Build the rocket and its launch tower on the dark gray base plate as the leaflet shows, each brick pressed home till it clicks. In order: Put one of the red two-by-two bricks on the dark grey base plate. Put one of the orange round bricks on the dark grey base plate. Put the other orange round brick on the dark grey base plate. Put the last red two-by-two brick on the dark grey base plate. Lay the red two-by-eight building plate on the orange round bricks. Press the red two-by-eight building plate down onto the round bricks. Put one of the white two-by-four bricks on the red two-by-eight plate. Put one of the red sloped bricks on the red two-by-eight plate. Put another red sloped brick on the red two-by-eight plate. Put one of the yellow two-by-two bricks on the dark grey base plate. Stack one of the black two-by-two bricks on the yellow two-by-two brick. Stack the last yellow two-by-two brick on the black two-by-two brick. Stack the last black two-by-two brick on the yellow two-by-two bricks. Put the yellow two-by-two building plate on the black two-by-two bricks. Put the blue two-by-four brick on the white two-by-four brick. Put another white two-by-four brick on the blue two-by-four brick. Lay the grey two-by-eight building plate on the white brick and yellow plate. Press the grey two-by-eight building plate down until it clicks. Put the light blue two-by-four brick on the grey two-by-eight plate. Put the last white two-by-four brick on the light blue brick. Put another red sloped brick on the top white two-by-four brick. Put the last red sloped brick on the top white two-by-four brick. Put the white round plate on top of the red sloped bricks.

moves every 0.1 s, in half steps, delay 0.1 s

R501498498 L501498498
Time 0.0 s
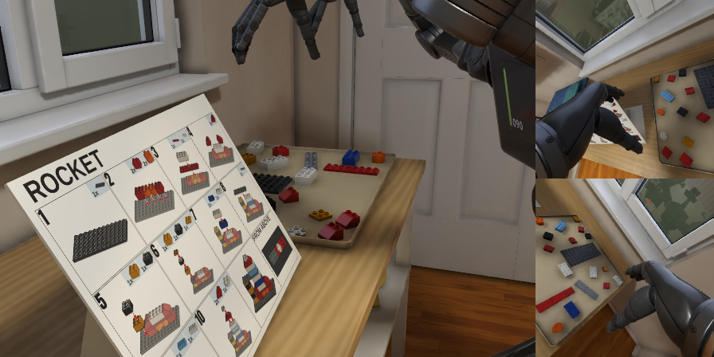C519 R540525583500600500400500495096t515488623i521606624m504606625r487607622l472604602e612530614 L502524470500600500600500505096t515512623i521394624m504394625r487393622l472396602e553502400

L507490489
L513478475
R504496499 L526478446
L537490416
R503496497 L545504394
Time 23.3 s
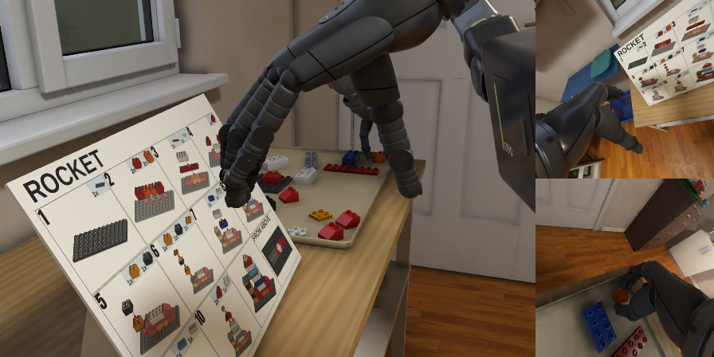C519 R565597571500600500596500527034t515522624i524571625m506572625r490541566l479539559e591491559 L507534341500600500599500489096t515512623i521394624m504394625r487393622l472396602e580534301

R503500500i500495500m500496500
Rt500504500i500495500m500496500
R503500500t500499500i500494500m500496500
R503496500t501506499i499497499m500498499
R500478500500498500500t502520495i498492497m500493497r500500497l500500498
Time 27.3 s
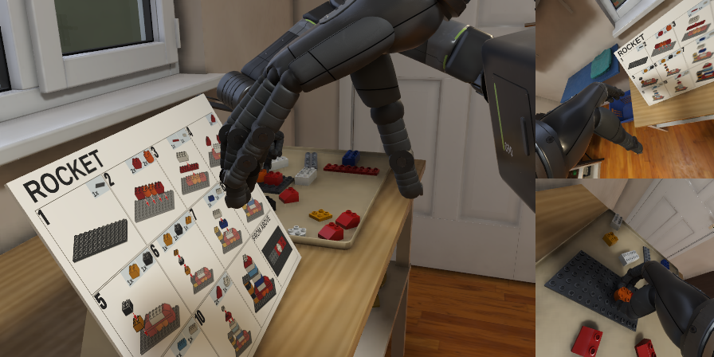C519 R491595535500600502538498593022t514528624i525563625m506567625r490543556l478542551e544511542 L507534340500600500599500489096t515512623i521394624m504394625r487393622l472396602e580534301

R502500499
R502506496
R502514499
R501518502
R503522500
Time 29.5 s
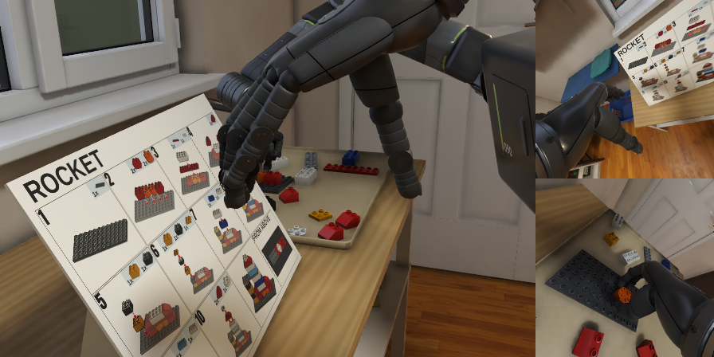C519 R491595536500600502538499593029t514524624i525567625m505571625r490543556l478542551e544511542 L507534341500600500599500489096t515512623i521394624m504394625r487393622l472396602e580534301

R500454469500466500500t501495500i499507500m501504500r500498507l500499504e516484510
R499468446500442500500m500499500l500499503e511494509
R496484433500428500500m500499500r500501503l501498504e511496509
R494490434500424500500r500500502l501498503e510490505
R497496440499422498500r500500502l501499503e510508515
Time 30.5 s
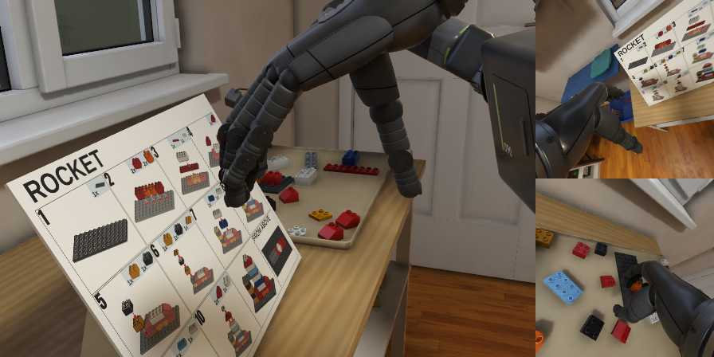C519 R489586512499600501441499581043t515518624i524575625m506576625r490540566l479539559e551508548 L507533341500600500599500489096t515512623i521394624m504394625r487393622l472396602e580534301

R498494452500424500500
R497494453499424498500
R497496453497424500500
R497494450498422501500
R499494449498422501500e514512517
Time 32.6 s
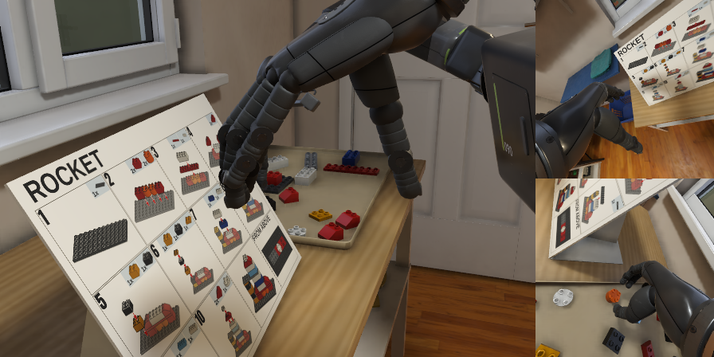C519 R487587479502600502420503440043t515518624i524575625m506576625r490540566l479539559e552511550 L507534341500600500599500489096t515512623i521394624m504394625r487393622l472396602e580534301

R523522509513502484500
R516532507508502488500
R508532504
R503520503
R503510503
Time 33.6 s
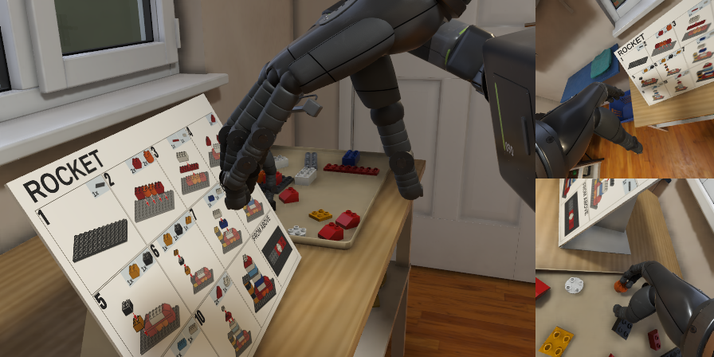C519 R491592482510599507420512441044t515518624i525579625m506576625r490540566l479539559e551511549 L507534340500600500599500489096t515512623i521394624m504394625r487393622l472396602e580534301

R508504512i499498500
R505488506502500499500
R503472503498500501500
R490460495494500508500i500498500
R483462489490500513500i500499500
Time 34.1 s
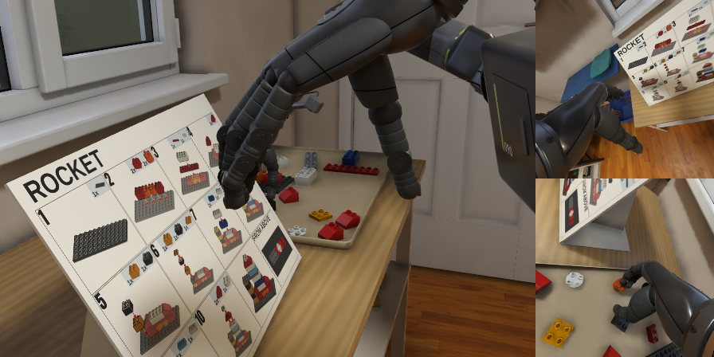C519 R492590484510599506420512441043t515518624i523576626m506576625r490540566l479539559e553511551 L507534341500600500599500489096t515512623i521394624m504394625r487393622l472396602e580534301

R480480486489500515500
R483496489490500513500
R489506493
R496506498
hold
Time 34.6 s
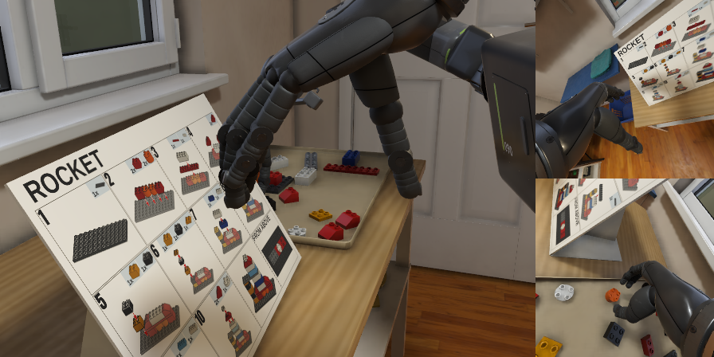C519 R487587481501600500419501441043t515518624i523575626m506576625r490540566l479539559e554511552 L507534341500600500599500489096t515512623i521394624m504394625r487393622l472396602e580534301

hold
R503498503498500501500
hold
hold
R502500499500504500500
R500502494501510502500
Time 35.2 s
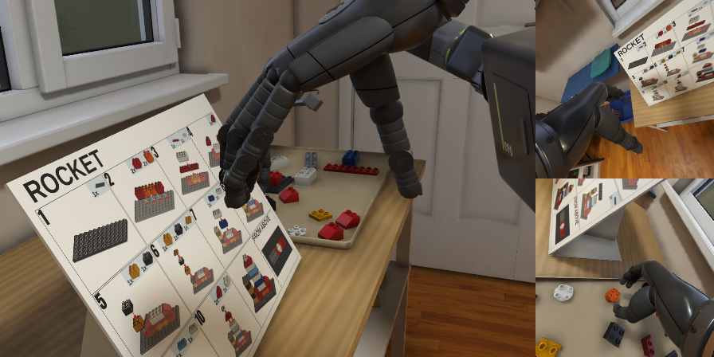C519 R487588481500600499419500441043t515518624i523575626m506576625r490540566l479539559e554512552 L507534341500600500599500489096t515512623i521394624m504394625r487393622l472396602e580534301

R500508494501512502500
R499514496500510500500
R502524499500506500500
R501528502
R503530500
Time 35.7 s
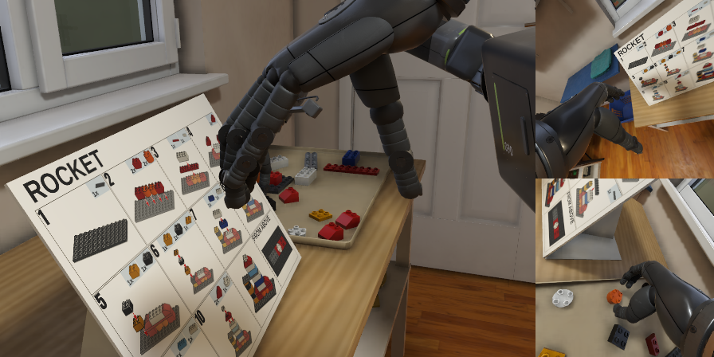C519 R487590480500600500415500447043t515518624i523575626m506576625r490540566l479539559e552512550 L507534341500600500599500489096t515512623i521394624m504394625r487393622l472396602e580534301

R501526502t500502501i500497500m500497500
R501520502t500504501i500494500m500495500
R503512503t500504500m500495500
R501506502t500505500i500494500m500495500
Rt500505500i500494500m500495500
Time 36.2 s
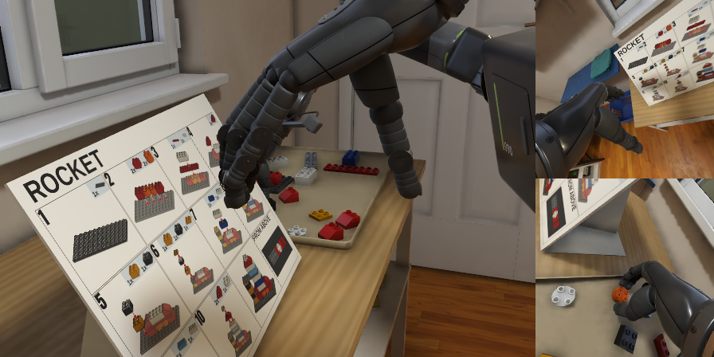C519 R487597480500600500415500447035t515521625i523570626m506572625r490540566l479539559e550514550 L507534341500600500599500489096t515512623i521394624m504394625r487393622l472396602e580534301

R500500500t500505500i500494500m500495500
Rt499500500m500495500
R500500500i500499500m500495500
R500496500t500508498i500495499m500498499
R500476503500498500500t502523494i499490497m500494497r500501498l500501498
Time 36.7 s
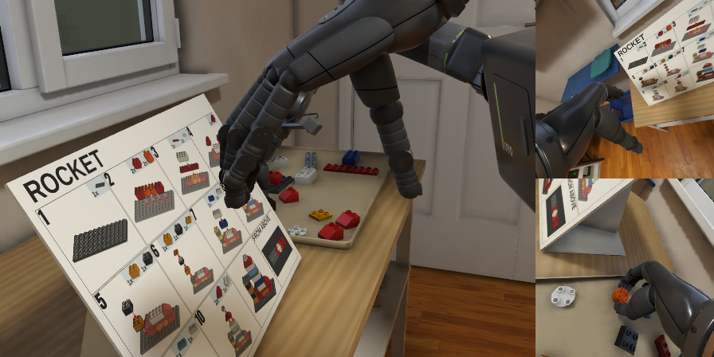C519 R487597480500600500415500447028t515522625i524565626m506565626r490540566l479539559e550515550 L507534341500600500599500489096t515512623i521394624m504394625r487393622l472396602e580534301

R502452512500496500500t503529491i498487495m500491495r500500497l501500497
R499434543500488500500t503526492m500489495r500500497l501501497e541484530
R499436577500478500500i498486495r500500497l501501497e558504550 Le498500501
R497456608500470500500t503526492i498485496m499488496r500500497e566534562
R497482623500464500500r500500497l500500498e560552559
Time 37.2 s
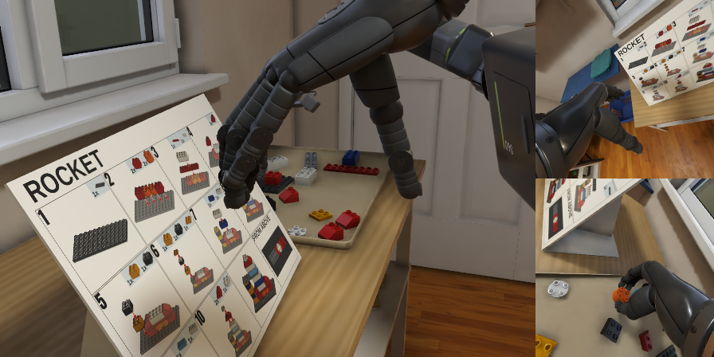C519 R486587486500600500419500441024t515526624i524564625m506565625r490540562l479540556e557512554 L507533340500600500599500489096t515512623i521394624m504394625r487393622l472396602e580533301

R495496627500460500500t504530490i497484495m499487495r500500497l500500498e549548545
R495500630500458500500t504531489i497483494m500486494l500500498e536534530
R496500629500460500500t505534486i497482493m500485493r500501497l500501498e524526519
R498502628500462500500e512522511
R495506622500464500500l500501499e500518503
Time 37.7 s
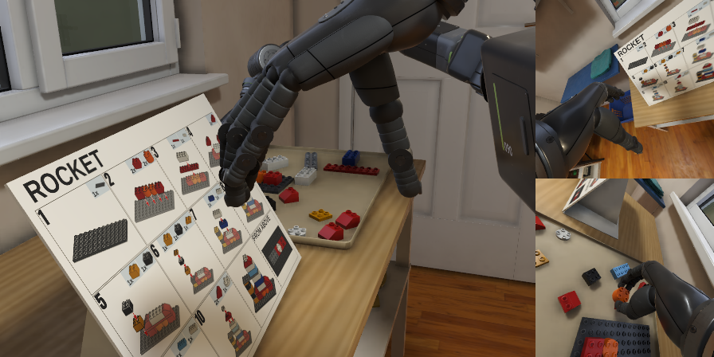C519 R485585516500600500440500420023t515526624i524564626m506565625r490541558l479540553e568521564 L507533341500600500599500489096t515512623i521394624m504394625r487393622l472396602e580534301

R496514610500470500500t505533487r499501499l500501499e487518498
R497526581500478500500e482518494
R500536547502486499500
R501530520i496481493r500501499
R501518507
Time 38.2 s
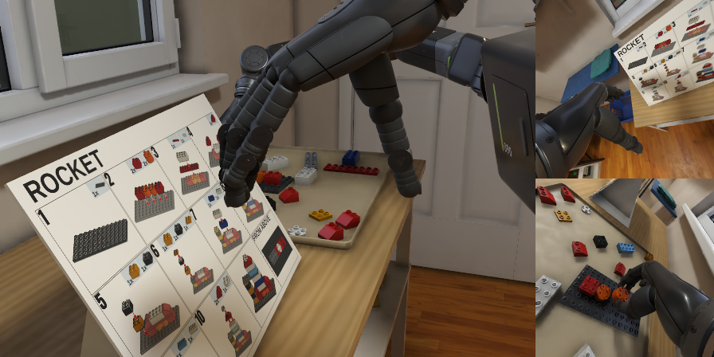C519 R484590538500600499459499409023t515526624i525564626m506565625r490542557l478542551e566526564 L507533341500600500599500489096t515512623i521394624m504394625r487393622l472396602e580534301

R501508502501500502500
hold
hold
hold
hold
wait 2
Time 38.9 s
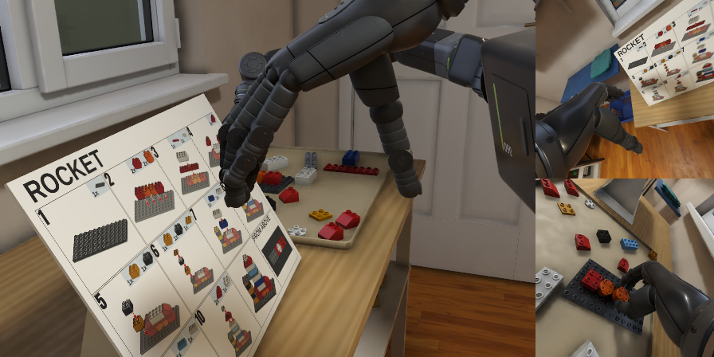C519 R484593539500600500460500408023t515526624i524564626m506565625r490542556l478542551e566527564 L507534341500600500599500489096t515512623i521394624m504394625r487393622l472396602e580534301

hold
R506504498499500498500
R510512494496500498500
R509516495
R502512499
R501500504
R501494507
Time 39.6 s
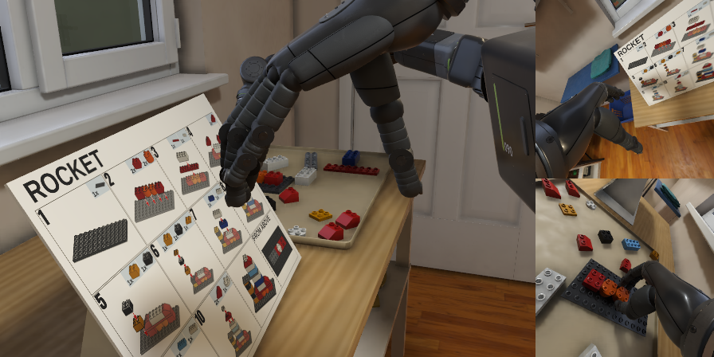C519 R485595538501600498460499408023t516526624i524564626m506564625r490542556l478542551e566528565 L507533341500600500599500489096t515512623i521394624m504394625r487393622l472396602e580534301

R501496504
R500498497
R502506496
R502514499
R503518500
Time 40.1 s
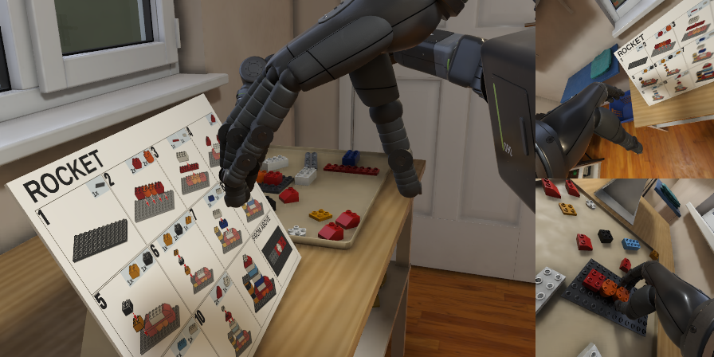C519 R485595539501600498460499408023t516526624i524564626m506564625r490542556l478542551e566528565 L507533341500600500599500489096t515512623i521394624m504394625r487393622l472396602e580534301

R503522500502500499500
R503522500e495498497
R503520500e496492495
R501512502t503534486i498482493
R501502502
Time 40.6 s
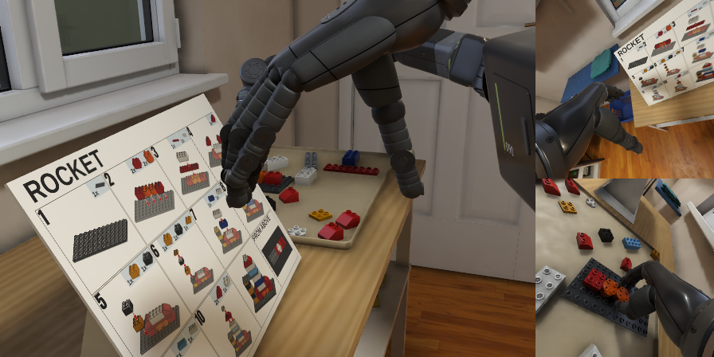C519 R485596538500600499460499409023t516526624i524564625m506564624r490542556l478542551e565527564 L507534341500600500599500489096t515512623i521394624m504394625r487393622l472396602e580534301

R501500502
hold
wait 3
R501500502t501518495i498491497m500492497
R501498502t500499500i500499500m500499500
Ri500501500m500501500
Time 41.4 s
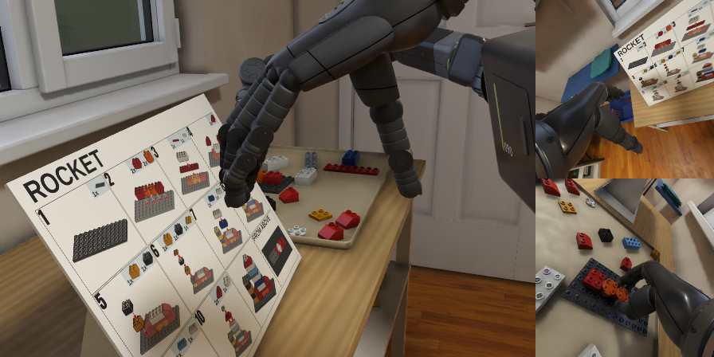C519 R485596539501600499460499409023t516526624i525564625m506564624r490542556l478542551e565527564 L507534341500600500599500489096t515512623i521394624m504394625r487393622l472396602e580534301

R503498500t500499500i500501500m500501500
R503496500t500499500i500502500m500502500
R503492500t500498500i500503500m500503500
R500474500t500493500i499509500m500510500r500500503l500499503
R495456494500502500500t499494500i499509500r500499504
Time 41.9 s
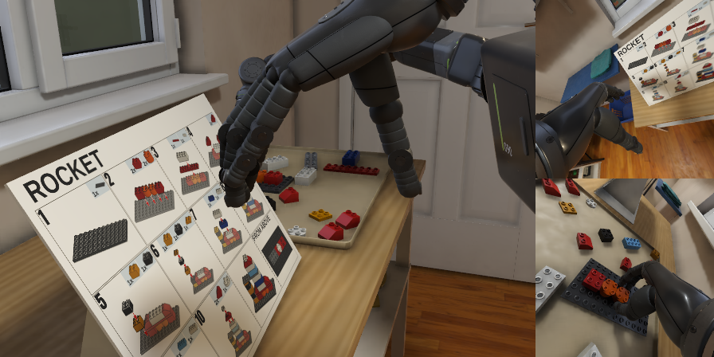C519 R485595539501600499460500408029t516522624i526567626m506567625r490542556l478542551e565527564 L507534341500600500599500489096t515512623i521394624m504394625r487393622l472396602e580534301

R471452475500510500500t499496500i499507500r500497504l501498506
R446462451500520500500t499500500i499503500r500499505
R425474433501530502500r500499505l500500503
R417480426501536502500r500500504l500500502
R417484423501536502500l500500502
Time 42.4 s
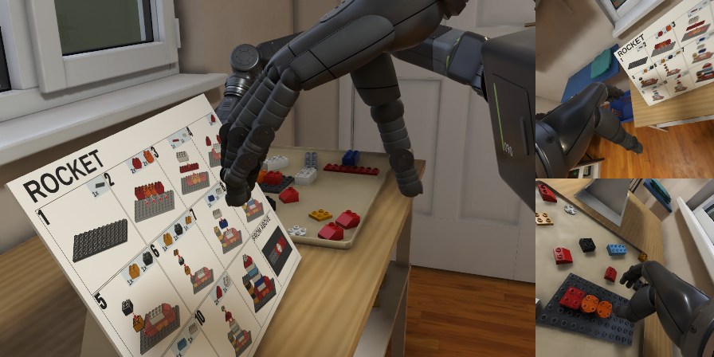C519 R476587531501600499450500414043t515517624i524576626m506576625r490540563l479540557e560522560 L507533341500600500599500489096t515512623i521394624m504394625r487393622l472396602e580534301

R417486426501536502500r500500502
R422488430503532503500r500500501
R431492440503528503500
R451504458501518502500e462510461
R472518476498512501500
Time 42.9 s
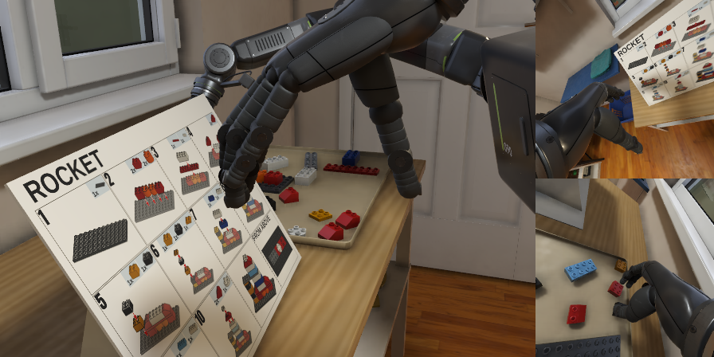C519 R457584514501600500428501430043t515518624i524576626m506576625r490540566l478540559e546517547 L507534341500600500599500489096t515512623i521394624m504394625r487393622l472396602e580534301

R491520492
R499510498
R502502499501500502500
hold
hold
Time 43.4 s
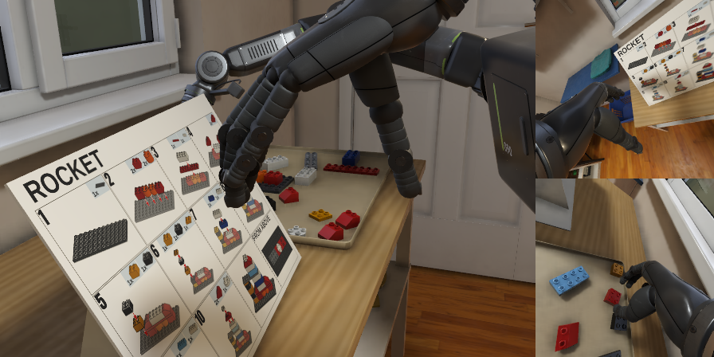C519 R453587511500600500425500434043t515518624i524576626m506576625r490540566l478540559e543520544 L507534341500600500599500489096t515512623i521394624m504394625r487393622l472396602e580534301

R503498503
hold
hold
R501506502500498500500
R500514500
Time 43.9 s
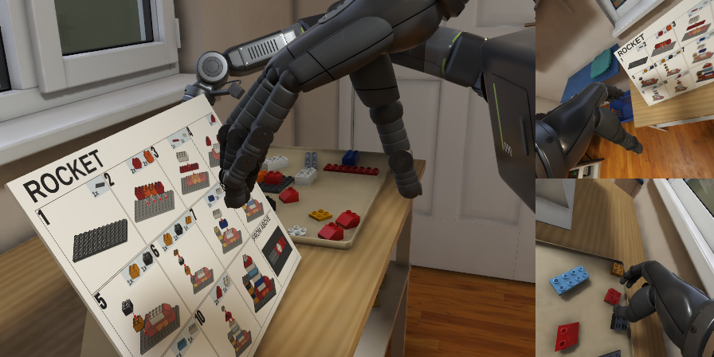C519 R453587511500600500425500434043t515518624i524576626m506576625r490540566l478540559e543520544 L507534341500600500599500489096t515512623i521394624m504394625r487393622l472396602e580534301

R500526500
R500530500
R500532500
R501528502t500503500i500496500m500498501
R501520502t500505500i500494500m500496501
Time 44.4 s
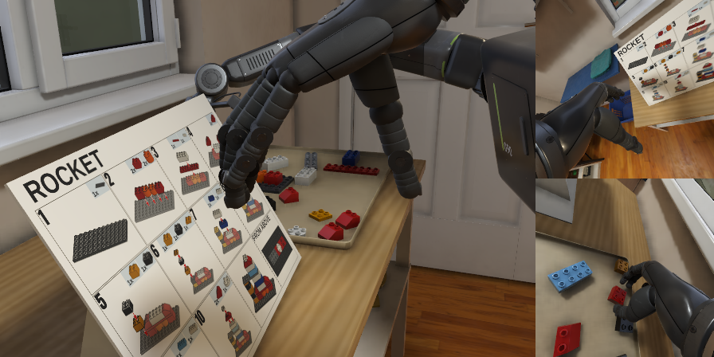C519 R453594511500600500425500433043t515518624i524576626m506576625r490540566l478540559e542523544 L507534341500600500599500489096t515512623i521394624m504394625r487393622l472396602e580534301

R501514502t500505500i500494500m500495500
R501506502t500505500i500494500m500494500
Rt500504500i500494500m500494500
R503500500t500504500i500494500m500495500
Rt500499500i500499500m500494500
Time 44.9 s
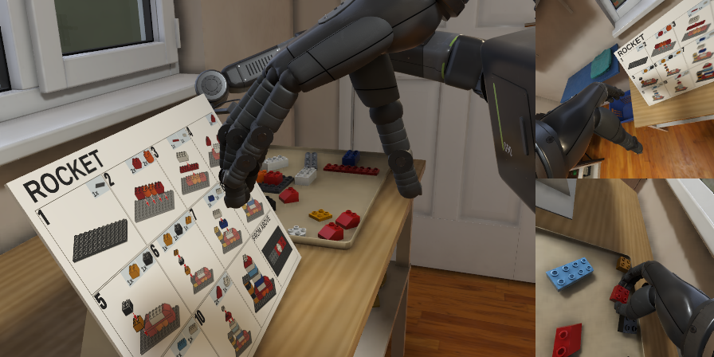C519 R452597511500600500425500434029t515524625i524567626m506568626r490540566l478540559e541525544 L507534341500600500599500489096t515512623i521394624m504394625r487393622l472396602e580534301

Rt501508498i499495498m500497498
R504496502t502522494i498490497m500492496r500500498l501500498
R504474505499496498500t503534488i498484495m500487494r500500497
R509450511498492501500t504535487i498483494m500485494r500500497l501500497
R528436536498484501500i497482494r500500497
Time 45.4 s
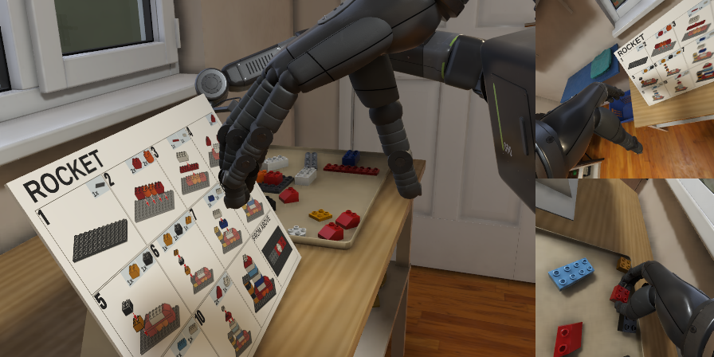C519 R453595511501600500426501432026t515526624i524566626m507567625r490540564l479540558e541525544 L507534341500600500599500489096t515512623i521394624m504394625r487393622l472396602e580534301

R554444567500474500500i497482494m499484494r500500497l500500498
R573468593500464500500r500500497l500500498
R582494603500458500500r500500497l500500498
R582512603499458498500
R576516596499462498500r500501497l500501498
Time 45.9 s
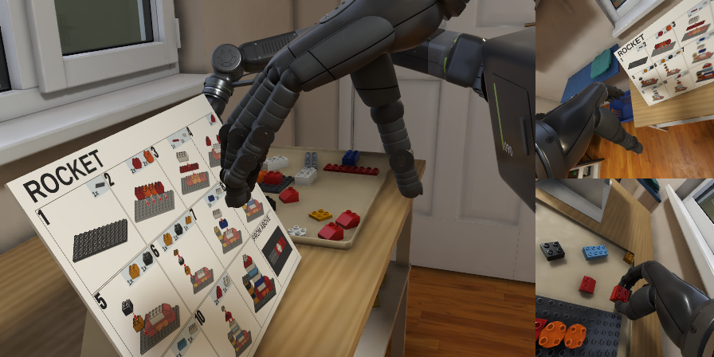C519 R467587529499600500445500416025t515526624i524566625m507567625r490540560l479540554e552524554 L507534341500600500599500489096t515512623i521394624m504394625r487393622l472396602e580534301

R560520575499472498500
R543526550502482499500
R521522524r500501499l500501498
R509516511
R504508502
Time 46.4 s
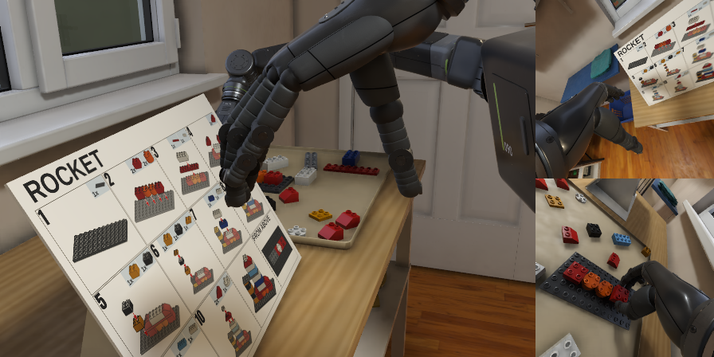C519 R477592542500600500460500408025t515526624i524566625m507567625r490541557l478541551e559529560 L507534341500600500599500489096t515512623i521394624m504394625r487393622l472396602e580534301

Rr499501499
R502500499
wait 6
R502496499
hold
hold
hold
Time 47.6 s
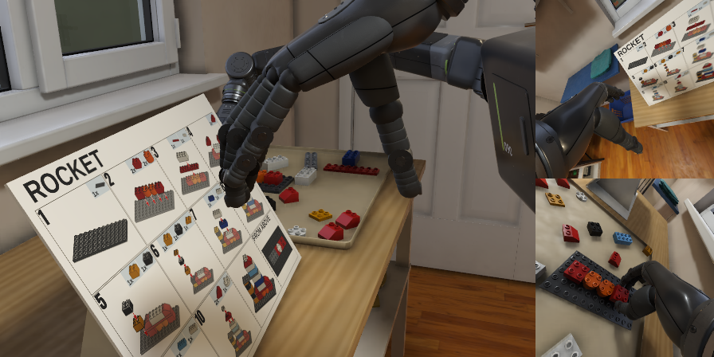C519 R477593542500600500460500408025t515526624i524566625m507567625r490542556l478542551e558529560 L507534341500600500599500489096t515512623i521394624m504394625r487393622l472396602e580534301

R498498501497504500500
R497498500494508500500
R503504497
R512510495498504501500
R509512495
R503508497t505533487r500501500
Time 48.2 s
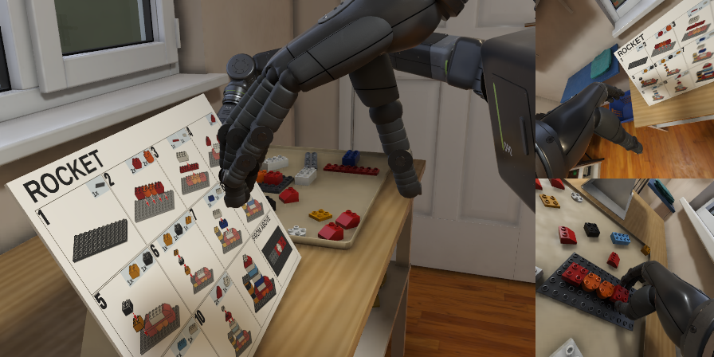C519 R477594541500600498457498410025t515526624i524566625m507567625r490542556l478542551e559530561 L507534341500600500599500489096t515512623i521394624m504394625r487393622l472396602e580534301

R500500503
R502496509
R502496506
R502498499
R500506494
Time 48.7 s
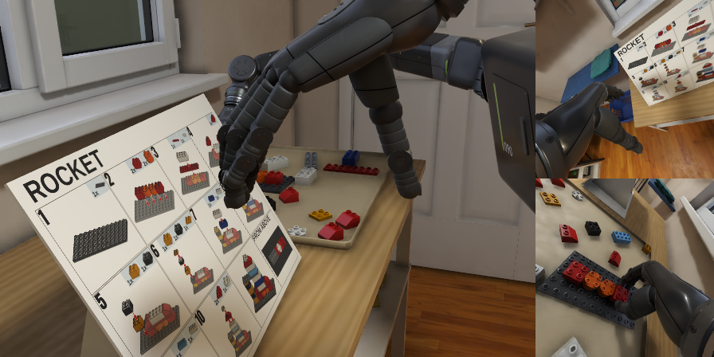C519 R478594542500600498456498410025t516526624i524566626m507567625r490543556l478542551e560530561 L507534341500600500599500489096t515512623i521394624m504394625r487393622l472396602e580534301

R500514497
R502518499
R503520500
R503524500
R503520500
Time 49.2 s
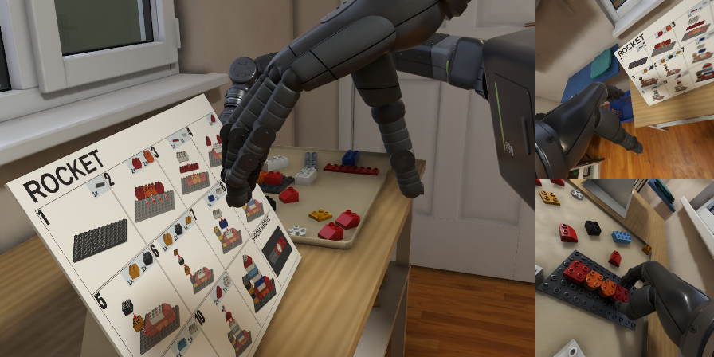C519 R477596541500600498456498410025t515526624i524566625m507567625r490543556l478542551e559531561 L507534341500600500599500489096t515512623i521394624m504394625r487393622l472396602e580534301

R501510502e495494497
R501500502
hold
R501500502
hold
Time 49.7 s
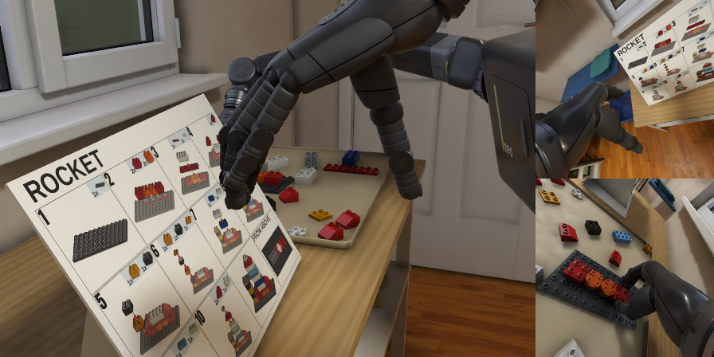C519 R477596541500600498457498410025t516526624i524566625m507566625r490543556l478542551e559530561 L507534341500600500599500489096t515512623i521394624m504394625r487393622l472396602e579534301

hold
R501498502t503526492i498487496m499488495
Rt501509498i499495499m499496499
Rt500499500i500501500m500501500
R503496500t500499500i500501500
Rt500499500i500502500m500502500
R503492500t500498500i500502500m500502500
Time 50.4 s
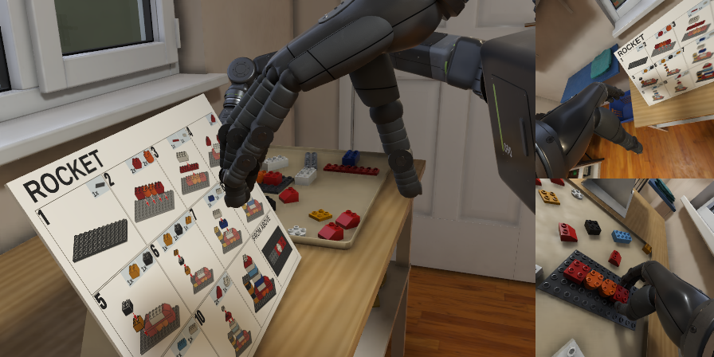C519 R477595542500600498457498410029t515523624i524568626m507568626r490543556l478542551e559529561 L507534341500600500599500489096t515512623i521394624m504394625r487393622l472396602e580534301

R502478499t500495500i500506500m500505500r500499501l500499501
R502464499t500494500i500507500m500507500r500498504
R502468499t500496500m500505500r500499504l500499504
Ri499503500r500499507
R501496502l501499506
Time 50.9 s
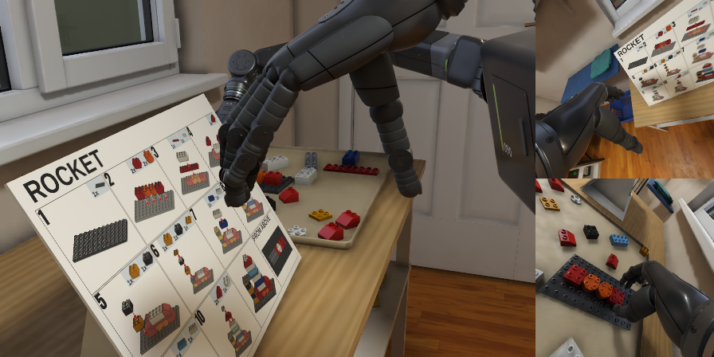C519 R477591541500600498456498410042t515518624i524575626m507575626r490541559l478540552e560527561 L507533341500600500599500489096t515512623i521394624m504394625r487393622l472396602e580534301

Rr500499505
Rr500500502l501499504
Ri500501500
Rt500493501i499509501m499490495
Rt500483501i496519501m498477480
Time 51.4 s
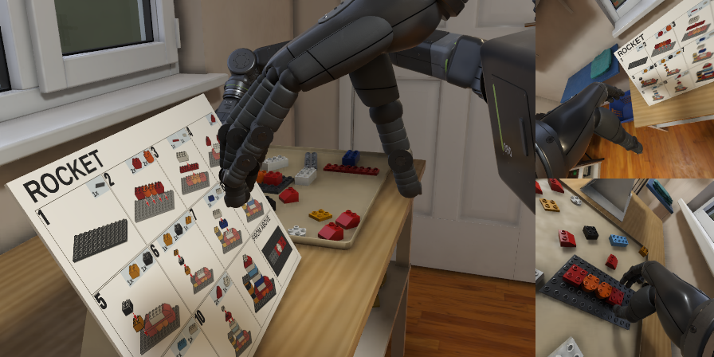C519 R477590542500600498456498410043t515517624i524576626m507576626r490540566l479539559e560527561 L507534341500600500599500489096t515512623i521394624m504394625r487393622l472396602e580534301

Rt500477500i495524499m499471461
Rt500478498i494520497m501480457r500500501
Ri495511497m501491475
Rm501498491
Rt500498499m500500496
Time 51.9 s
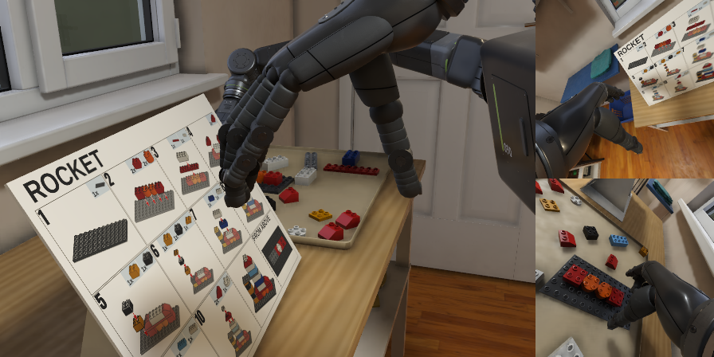C519 R477590542500600498456498410069t515490624i517604624m506544579r490540566l479539559e560527561 L507534341500600500599500489096t515512623i521394624m504394625r487393622l472396602e580534301

hold
R510490502t500504501i500490502
R524478503t500510501i500484501m500500499
R546474508500498500500t500514501i500484497
R571484513t500513497i500488490
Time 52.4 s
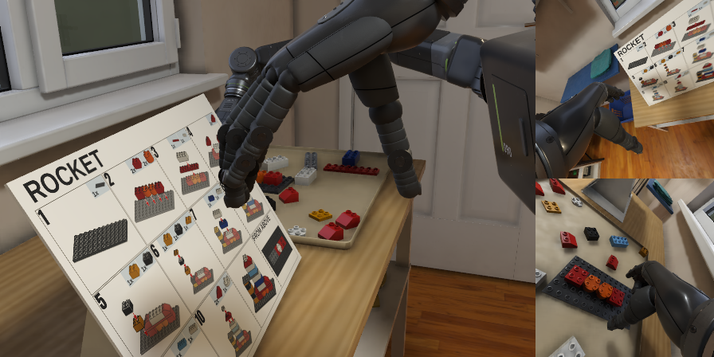C519 R479589542500600498456498410062t515493624i515596625m506544575r490540566l479539560e561526562 L507534341500600500599500489096t515512623i521394624m504394625r487393622l472396602e580534301

R589496516t500511491i501489483
R598502517500498500500t501513483i501490487
R598502517i500497493
R596502518i500497498
R596500518502498499500t499504497
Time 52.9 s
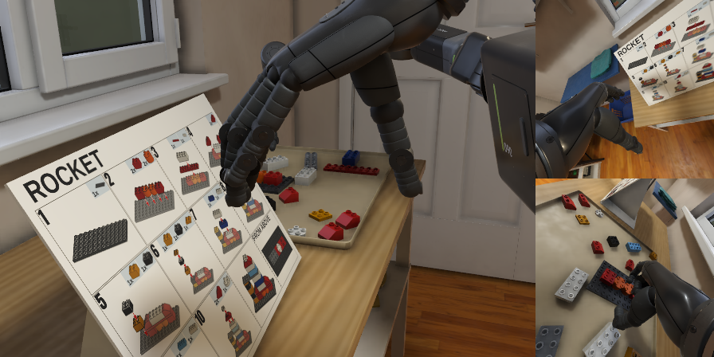C519 R498588545500600499458499409031t517514610i516577608m506543575r490540566l479539560e581527571 L507533341500600500599500489096t515512623i521394624m504394625r487393622l472396602e580534301

R596502518t499503501i501495499m500500499r500500499
R598500517502496499500t500502499i500499500m500500499
R598502517i500501500m501500500
R596502518t500500499m500500501
R596502518499498498500
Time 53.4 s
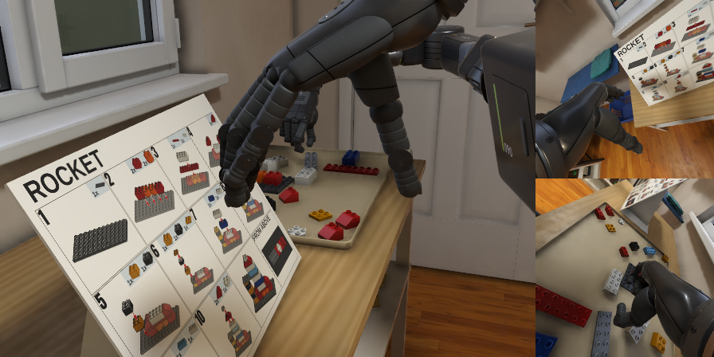C519 R521588549500600500460500409026t516518607i516575607m506544574r490540566l479539560e604536575 L507534341500600500599500489096t515512623i521394624m504394625r487393622l472396602e579534301

R595502517e589556488
R592502516502498499500e584550482
R580510514502498499500
R555520509
R528522505
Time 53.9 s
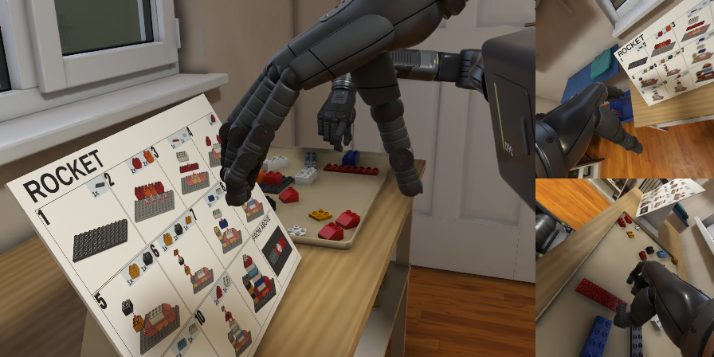C519 R543589553499600500460500408026t516518607i516576607m506544575r490540566l479539560e625549571 L507533341500600500599500489096t515512623i521394624m504394625r487393622l472396602e580534301

R510516502
R500508500
hold
hold
R500498500
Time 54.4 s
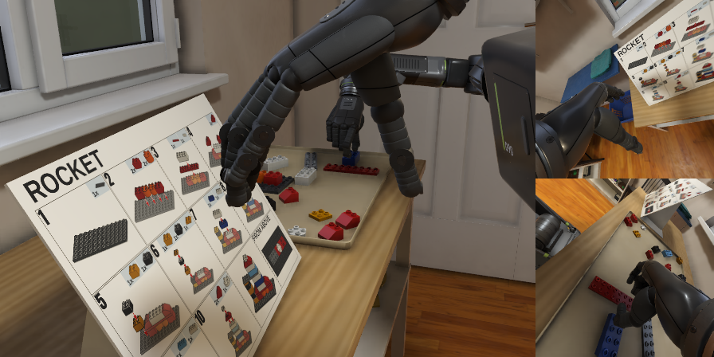C519 R546593554500600500461500408026t516518607i516576607m506544575r490540566l479539560e628551570 L507533341500600500599500489096t515512623i521394624m504394625r487393622l472396602e580534301

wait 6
R494498487494500502500
R488498473488498505500
R483512465482498507500
R484528466481500508500
R491538477485500507500
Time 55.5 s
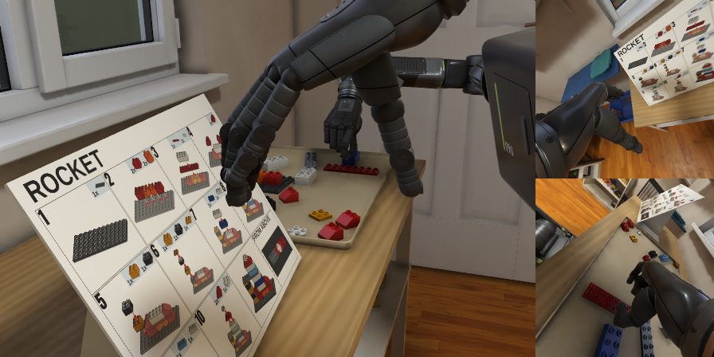C519 R544594549497600492462492408026t516518607i516576607m506544575r490540566l479539560e627551570 L507533341500600500599500489096t515512623i521394624m504394625r487393622l472396602e580534301

R497536490
R500524497
hold
R507504496
R515504493e515502496
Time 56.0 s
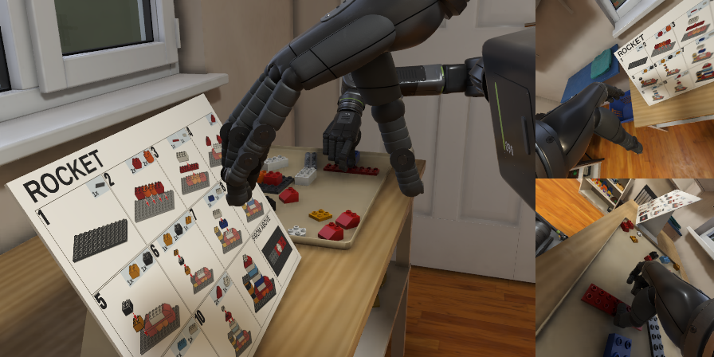C519 R543600546494599488462486408026t516518606i516576607m506544575r490540566l479539560e627552570 L507533341500600500599500489096t515512623i521394624m504394625r487393622l472396602e580534301

R521504490t501500500
R521502490
R515502493
R510498497
R504484499
